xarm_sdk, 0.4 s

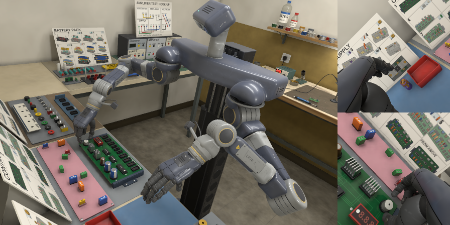R 438 -277 52, -1 2 -100, 97 26 0, 20, tips 15 23 124, 15 72 125, 7 44 71, -10 41 63, -21 39 56. L 440 235 192, 19 -4 -98, -96 20 -20, 96, tips 15 12 123, 21 -106 124, 4 -106 125, -13 -107 122, -28 -104 102. Base. Camera 832 599 741, -62 -62 -48, -75 64 14
right.set_servo_cartesian([438.2, -277.2, 52.2, -179.8, -1.5, 105.1])
right.set_gripper_position(179)
right.move_thumb(14.6, 22.5, 124.1)
right.move_index(14.7, 71.9, 125.2)
right.move_middle(6.6, 43.7, 71.4)
right.move_ring(-9.8, 41.0, 62.6)
right.move_little(-21.4, 39.4, 56.4)
left.set_servo_cartesian([440.3, 234.7, 191.6, -168.7, 0.0, -101.6])
left.set_gripper_position(850)
left.move_thumb(15.1, 12.0, 123.1)
left.move_index(21.1, -105.7, 124.2)
left.move_middle(4.0, -106.2, 125.3)
left.move_ring(-12.5, -106.9, 121.5)
left.move_little(-28.1, -104.4, 102.2)
base.move(0.0, 0.0, 0.0)

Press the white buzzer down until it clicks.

right.set_servo_cartesian([415.8, -282.9, 58.6, -179.9, -0.5, 105.0])
right.set_gripper_position(197)
right.move_thumb(14.7, 20.8, 124.1)
right.move_index(14.4, 72.0, 125.1)
right.move_middle(6.6, 43.6, 74.1)
right.move_ring(-9.8, 41.0, 65.3)
right.move_little(-20.8, 38.8, 59.7)
left.set_servo_cartesian([440.3, 234.8, 191.4, -168.7, 0.0, -101.6])
base.move(0.0, -0.1, 0.0)
